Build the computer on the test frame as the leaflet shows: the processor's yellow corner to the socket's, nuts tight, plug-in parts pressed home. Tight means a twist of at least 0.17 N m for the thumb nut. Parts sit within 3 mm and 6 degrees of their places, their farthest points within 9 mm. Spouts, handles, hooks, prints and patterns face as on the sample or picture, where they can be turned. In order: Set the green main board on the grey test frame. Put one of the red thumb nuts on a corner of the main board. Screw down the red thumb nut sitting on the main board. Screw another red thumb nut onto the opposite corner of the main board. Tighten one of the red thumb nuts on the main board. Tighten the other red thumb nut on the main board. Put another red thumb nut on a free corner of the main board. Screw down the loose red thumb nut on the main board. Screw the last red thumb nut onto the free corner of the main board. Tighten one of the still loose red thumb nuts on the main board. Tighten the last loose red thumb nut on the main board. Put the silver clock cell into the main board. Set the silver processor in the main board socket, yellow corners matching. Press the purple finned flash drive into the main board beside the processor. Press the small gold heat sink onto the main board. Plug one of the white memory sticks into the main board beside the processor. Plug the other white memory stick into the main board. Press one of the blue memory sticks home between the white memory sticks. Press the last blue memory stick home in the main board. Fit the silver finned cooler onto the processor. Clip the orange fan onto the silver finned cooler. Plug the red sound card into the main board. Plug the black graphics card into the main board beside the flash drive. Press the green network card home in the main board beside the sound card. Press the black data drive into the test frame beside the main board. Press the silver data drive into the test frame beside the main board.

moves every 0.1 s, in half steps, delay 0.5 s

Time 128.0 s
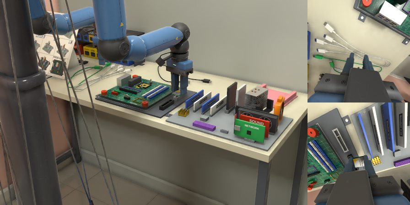C524 R519648609501600499581499441031e469582546 L440644686500600500464500407029e392580622

R438502580500414500500
R439502578500416500500
R444502574502422501500
R450502563502432501500
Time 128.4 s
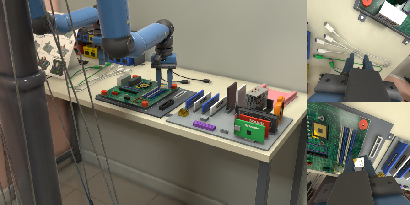C524 R505648626500600499600500504031e472581554 L440644686500600500464500407029e392580622

R461512547500448500500
R479530529500468500500
R490532513502486501500
R496520502502496501500
